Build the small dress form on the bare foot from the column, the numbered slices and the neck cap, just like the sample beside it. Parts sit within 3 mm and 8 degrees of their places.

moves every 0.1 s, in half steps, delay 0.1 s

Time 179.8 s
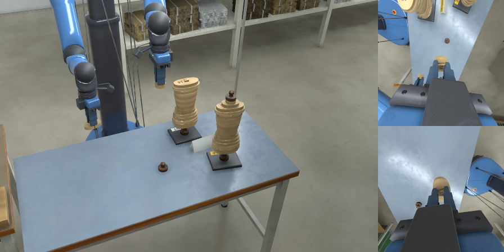C538 R416739556499600500436500577017e386703626 L483694559500600500538500408017e474658635

R623454517501416498500 L625518537
R621452523501408498500 L623516542
R621452529500402500500 L624514547
R621450535500400500500 L624512551
R619450543501398498500 L623512555
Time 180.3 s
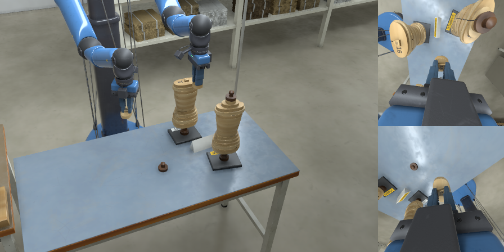C538 R450727561499600500400499504017e405691623 L519699569500600500538500408017e492664641

R611450553501398498500 L616510557
R606452562500398500500 L608510554
R602454571500396500500 L595508550
R598458578501396498500 L579504542
R592464584501398498500 L552502526
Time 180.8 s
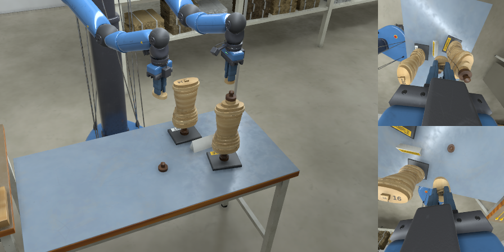C538 R481714577499600500443499418017e423678627 L550702584499600500538500408017e509664649

R585470586500400500500 L527500514
R570484579500410500500
R554498565501424498500
R532504543501450498500 L498498499
R516504522500474500500
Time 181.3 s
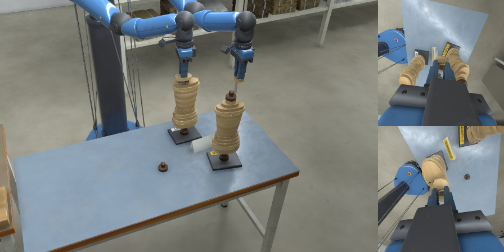C538 R503708599500600500528500404017e436670637 L558703588500600500538500408017e513662651

R505508510500488500500
R501510503
R498508499
hold
hold
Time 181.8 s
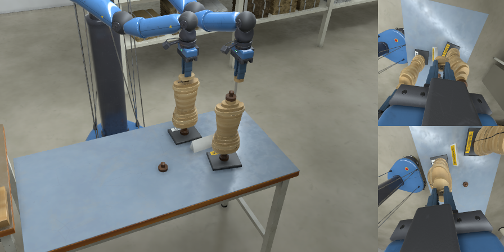C538 R505710602500600500540500408017e437670639 L558703588500600500538500408017e513662651

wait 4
R497498501
hold
hold
hold
R500502500
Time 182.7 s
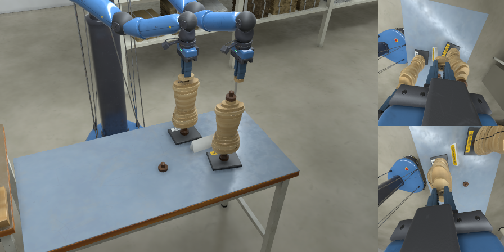C538 R505710602500600500540500408017e436671639 L558703588500600500538500408017e513662651

R501506498
R501508498
R500510500
R499510502
R499512502 L499500502
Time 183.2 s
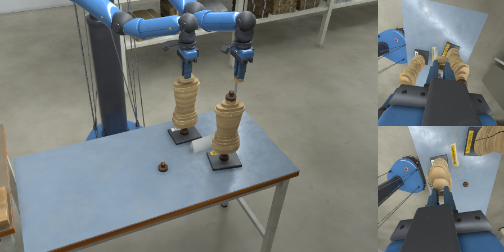C538 R505712602500600500540500408017e436671639 L558703588500600500538500408017e513662651

R497516501
R497516501
hold
hold
R498500499
R498488499
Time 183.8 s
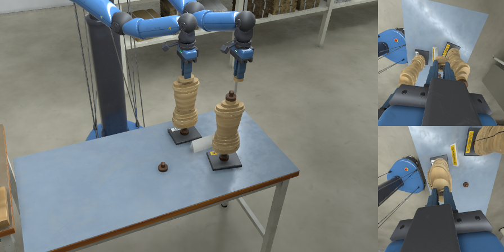C538 R505712602500600500540500408017e436671639 L558703588500600500538500408017e512663651

R500486500
hold
hold
hold
R500498500
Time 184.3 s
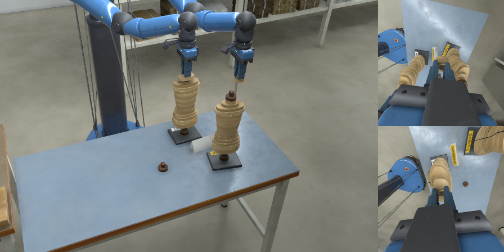C538 R505710602500600500540500408017e436671639 L558703588500600500538500408017e513663651

hold
hold
R500504500
R500508500
R500510500
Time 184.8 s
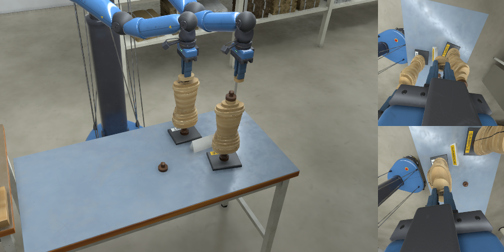C538 R505710602500600500540500408017e436670639 L558703588500600500538500408017e512663651

R500510500
R500510500
R500514500
R498516499
hold
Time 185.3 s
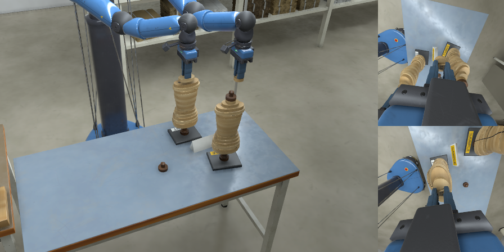C538 R505712602500600500540500408017e436670639 L558703588500600500538500408017e512663651

hold
R501500498
R500486500
R500484500
hold
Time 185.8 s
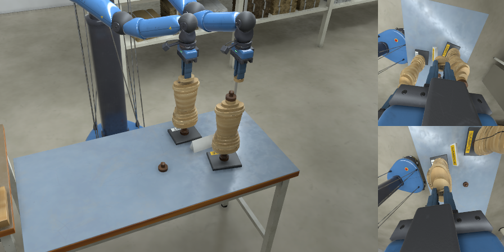C538 R505711602500600500540500408017e436670639 L558703588500600500538500408017e512663651

hold
hold
hold
hold
hold
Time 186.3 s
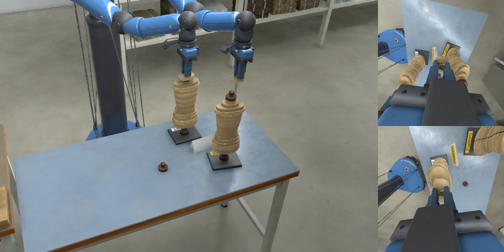C538 R505710602500600500540500408017e437670639 L558703588500600500538500408017e512663651

hold
R497502501
R496506501
R496508499
R498510499
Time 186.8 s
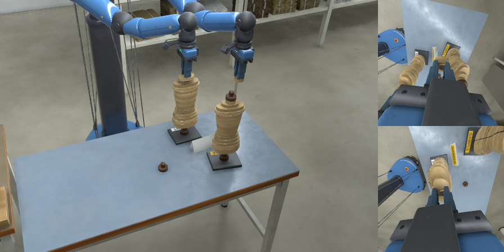C538 R505711602500600500540500408017e436671639 L558703588500600500538500408017e513663651

R500510500
R499510502
R499516502
R500518500502500501500
hold
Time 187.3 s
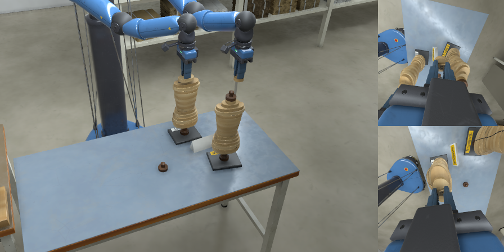C538 R505712602500600500540499408017e436671639 L558703588500600500538500408017e512663651

hold
hold
R497502501
R497488501
R500486500
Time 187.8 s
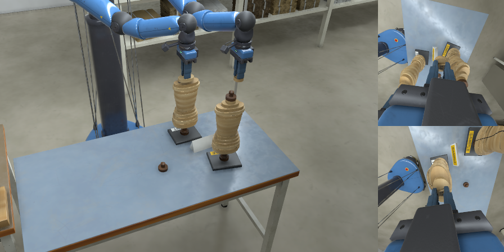C538 R504712602500600500540500408017e436671638 L558703588500600500538500408017e512663651

hold
hold
hold
hold
hold
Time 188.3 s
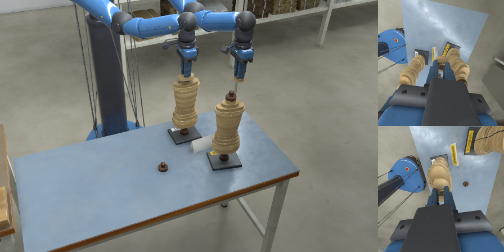C538 R505710602500600500540501408017e436670638 L558703588500600500538500408017e513663651

hold
R503500503
R506500506
R504502506
R499506502
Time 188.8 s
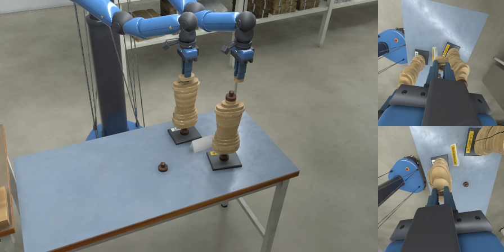C538 R505710602500600501540501408017e437670639 L558703588500600500538500408017e512663651

R498510499
R500512500
R500510500
R499514502
R497516501500500500500
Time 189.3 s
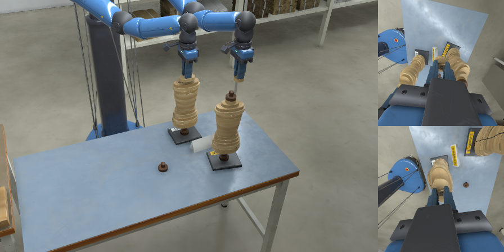C538 R506712602500600500540500408017e437670639 L558703588500600500538500408017e512663651

hold
R500516500
hold
hold
hold
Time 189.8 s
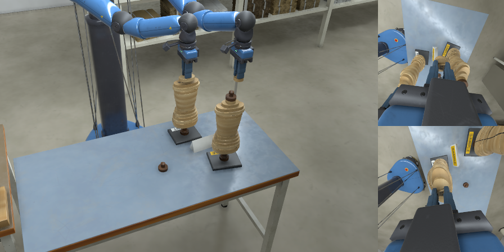C538 R506712603500600500540500408017e436670639 L557703588500600500538500408017e512663651

R498500499
R498488499
R500486500
hold
R499496502
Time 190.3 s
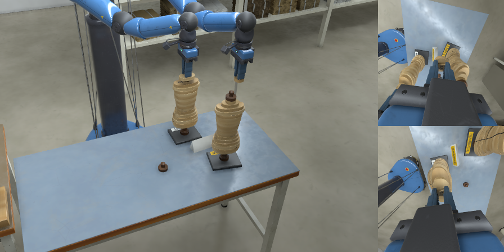C538 R506710602500600500540500408017e437670639 L558703588500600500538500408017e513663651

hold
hold
hold
hold
hold
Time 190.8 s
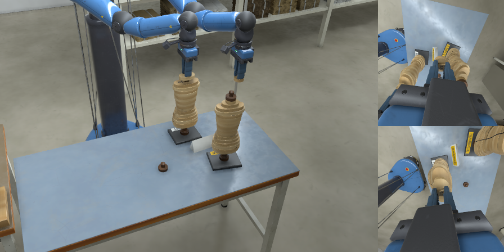C538 R505710603500600500540500408017e437670639 L558703588500600500538500408017e512663651

R498500499
R498498495
R498500493
R499506497
R500510500
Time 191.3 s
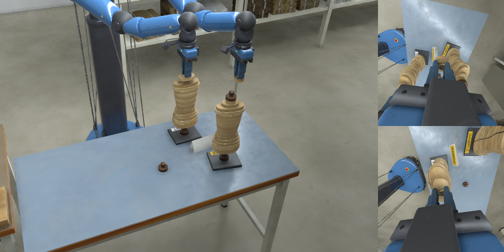C538 R505710601500600500540500408017e437669638 L558703588500600500538500408017e513663651

R500512500
R499510502
R499512502
R499516502
hold
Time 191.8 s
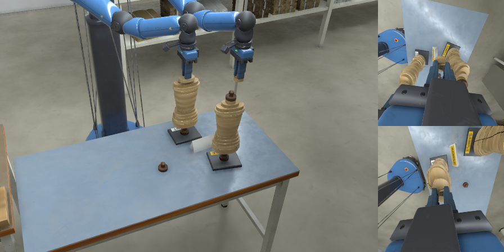C538 R505712602500600500540500408017e436670638 L558703588500600500538500408017e513663651

R500516500
R501502498
hold
hold
hold
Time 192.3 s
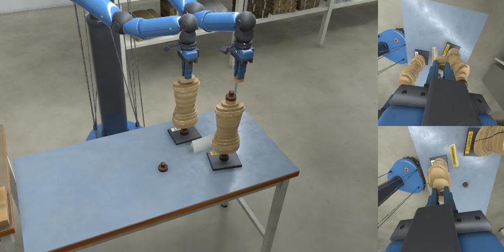C538 R506712601500600500540500408017e436670638 L558703588500600500538500408017e512663651

hold
hold
hold
hold
R497496501
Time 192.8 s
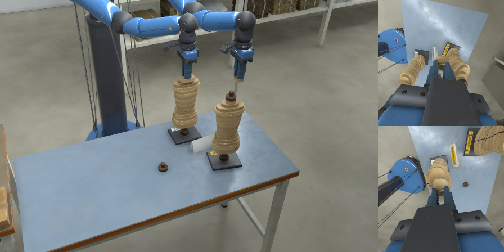C538 R505712601500600500540500408017e436670638 L558703588500600500538500408017e512663651

R497490501
R500490500
hold
R499498502
hold
hold
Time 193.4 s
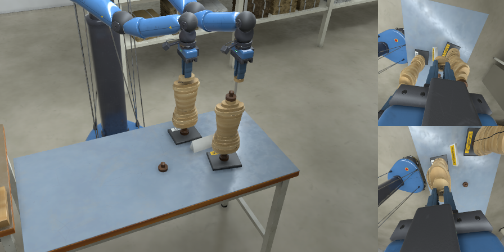C538 R505710602500600500540500408017e437670638 L558703588500600500538500408017e513663651

hold
R497498501
R494498504
R494502506
R496506505
R497508501
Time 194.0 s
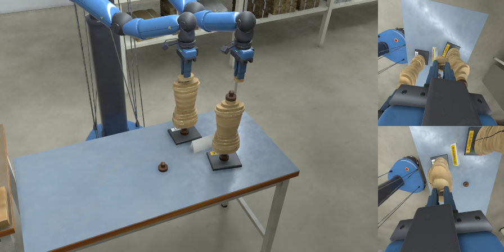C538 R504711602500600500540500408017e436671639 L558703588500600500538500408017e513663651

R500510500
R500512500
R498514499
R498516499
hold
